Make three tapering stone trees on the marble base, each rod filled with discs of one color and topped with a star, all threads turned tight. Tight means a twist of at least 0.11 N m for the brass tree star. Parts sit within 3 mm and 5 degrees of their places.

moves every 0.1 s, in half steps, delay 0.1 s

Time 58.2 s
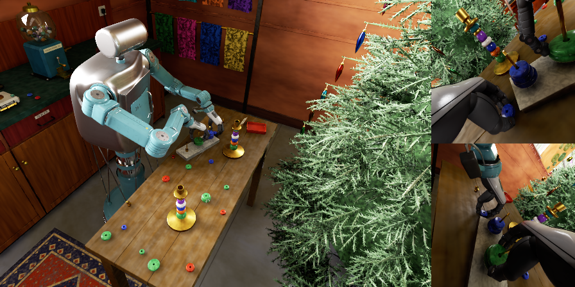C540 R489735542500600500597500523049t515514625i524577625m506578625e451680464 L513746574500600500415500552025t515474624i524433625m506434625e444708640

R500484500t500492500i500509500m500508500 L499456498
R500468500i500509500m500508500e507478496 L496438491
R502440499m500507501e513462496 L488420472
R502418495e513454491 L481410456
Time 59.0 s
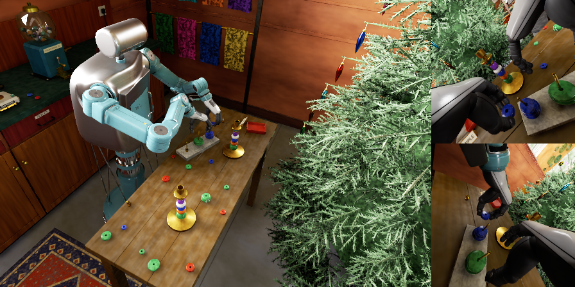C540 R493713529500600500598500520066t515506625i524587625m507588626e451667453 L507716561500600500415500552025t515474624i524433625m506434625e457704630

R541504370500510500500 L489468474
R540506369500510500500e445486420 L496490487
R543506370500512500500e446484431
R541506370500512500500e447486442 L499502498
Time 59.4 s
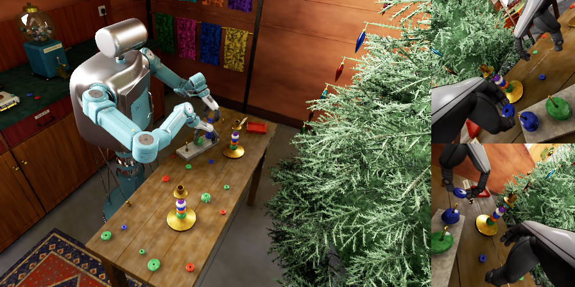C540 R501714505500600500599500514066t515506625i524587625m507588626e439665436 L505712557500600500415500552025t515474624i524433625m506434625e460703626

R541506370500510500500
R540504369500510500500
R540506369498510501500
R541506370498510501500
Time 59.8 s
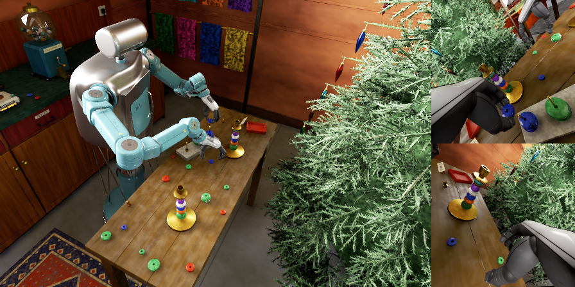C540 R509715478500600500600500506066t515506625i524587625m507588626e429663427 L505712557500600500415500552025t515474624i524433625m506434625e460703626

R541506370500510500500
R539504371499512498500e485490487
R536506370499512498500e492490493
R533504368499510498500
